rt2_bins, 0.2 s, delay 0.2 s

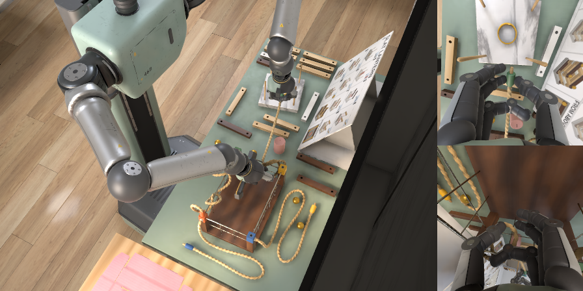R 529 -22 67, 17 42 -89, -95 -17 -27, 15, tips 0 -17 145, 23 20 147, 0 16 147, -23 -21 97. L 419 268 106, -7 19 -98, 94 33 0, 11, tips 0 16 145, 23 -16 146, 0 -13 147, -23 22 98. Base. Camera 905 -639 1442, -35 39 -85, 81 59 -6

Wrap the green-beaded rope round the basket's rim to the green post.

0 128 128 128 128 128 128 224 128 128 128 128 128 128 128 128 128 128 128 128 127 130 128 128 128 128 255 128 128 128 128 128 128 128 128 128 128 128 128 128 128 128
